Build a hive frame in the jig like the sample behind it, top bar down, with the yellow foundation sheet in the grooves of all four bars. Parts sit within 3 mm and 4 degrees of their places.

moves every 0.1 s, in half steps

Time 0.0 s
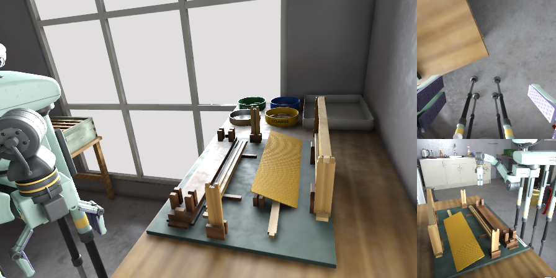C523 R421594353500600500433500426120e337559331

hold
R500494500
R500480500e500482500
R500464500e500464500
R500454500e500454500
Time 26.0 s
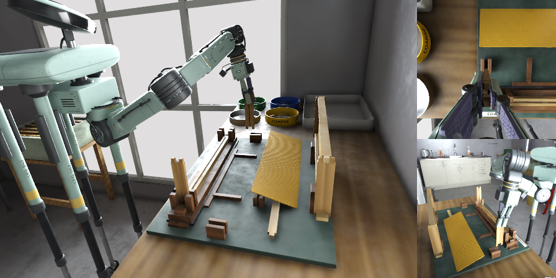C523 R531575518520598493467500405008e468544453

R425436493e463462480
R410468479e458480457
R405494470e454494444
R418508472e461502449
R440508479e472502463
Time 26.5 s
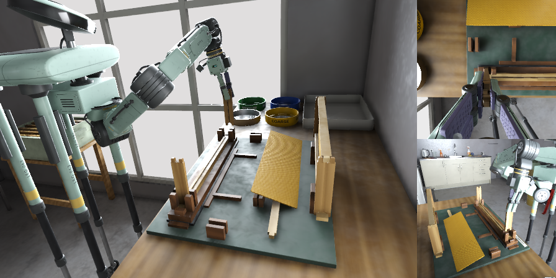C523 R509569513521597493467500405008e457539443

R468506489
R489504497
hold
hold
R500510500
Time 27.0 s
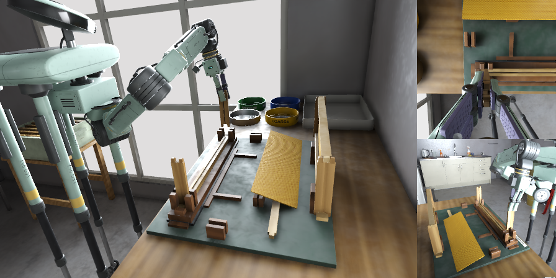C523 R507570512520598493467500406008e455539441

R500522500
R500530500
R500534500
R499538499
R500540500
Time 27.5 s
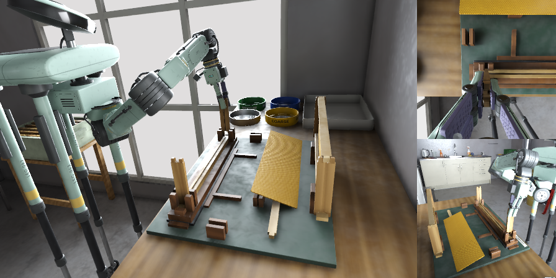C523 R507579512520598493467500406008e456543439

R500534500
R500526500
R500520500e499504496
R500518500e497502497
R500512500
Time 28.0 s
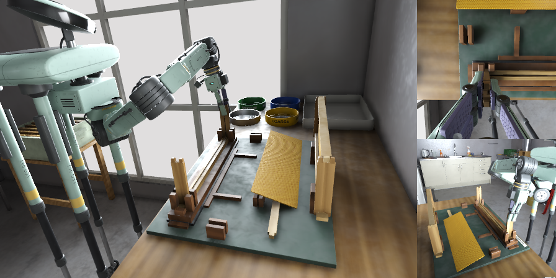C523 R507584512520598493467500406008e456545437

hold
hold
R500506500500500503522
hold
R500506500500500500500
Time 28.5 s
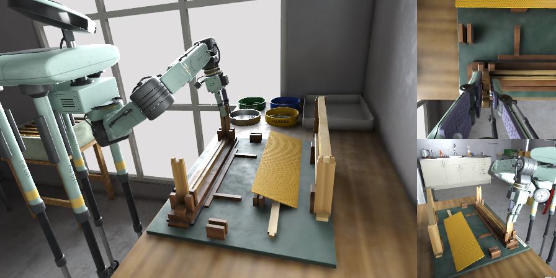C523 R507585512519598493467500405017e456546437

hold
hold
hold
R501496499
R500476500
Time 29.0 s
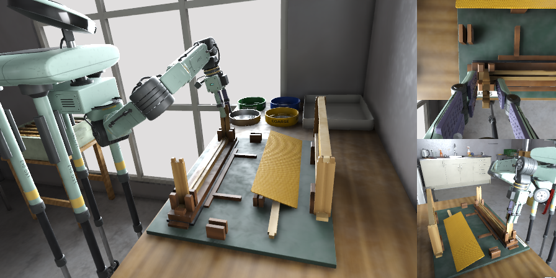C523 R507585512520598493467500406030e456546437

R500452500
R500430500
R500426497499498499504e491466517
R504442480490490495500
R507472461485480492500
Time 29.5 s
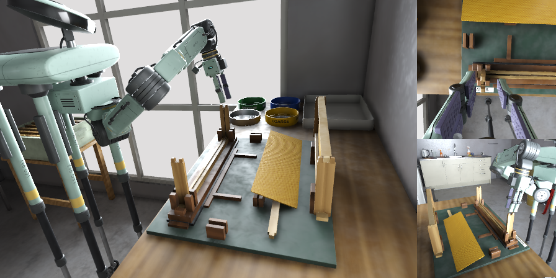C523 R507569510522597490472497404034e454539440

R512494445479474489500
R514506441477472486500
R511510444477472486500
R511510444477472486500
R512510442477472486500e465512465
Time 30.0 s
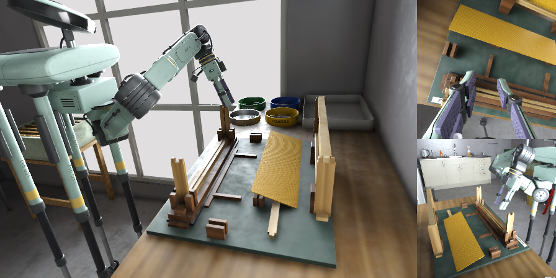C523 R510571495537590479495479402034e448542432

R512508442477472486500e461512463
R511508444477472486500e461516463
R512510445477472486500
R514514447477472486500
R513514452477472486500
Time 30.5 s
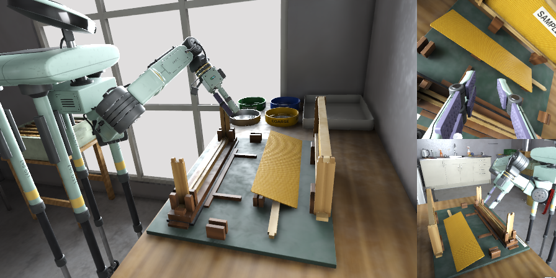C523 R514574481554580473515459410034e438547422

R513516461477472486500
R514520468477472486500
R515526475478472488500
R516528479478472488500e466528474
R516530485477472486500e467528476
